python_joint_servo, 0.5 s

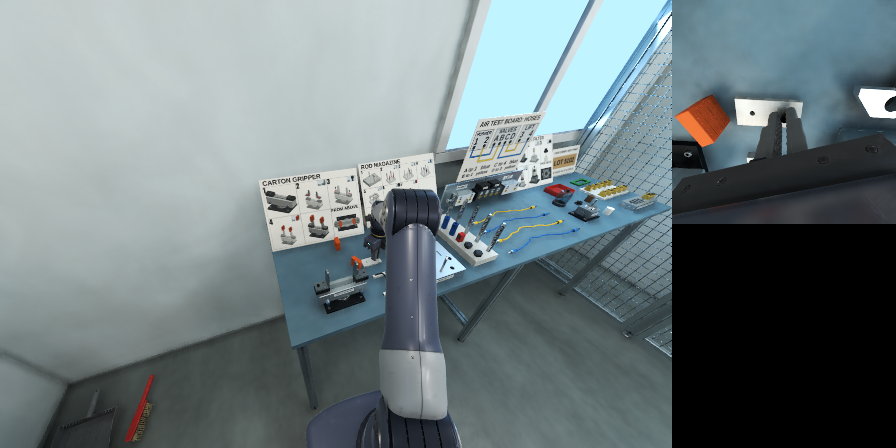R joints 17 56 63 0 62 -44, 600 -161 885, -1 0 -100, 46 -89 -1, 9. Torso joints 512. Base. Camera 26 134 1550, 76 -17 -62, -22 -98 0
arm.servo_j([0.290, 0.974, 1.098, 0.001, 1.076, -0.774])
arm.gripper.move(0.009)
torso.move(0.512)
base.move(0.000, 0.000, 0.000)

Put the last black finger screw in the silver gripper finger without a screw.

arm.servo_j([0.271, 0.840, 1.187, -0.002, 1.120, -1.149])
arm.gripper.move(0.000)
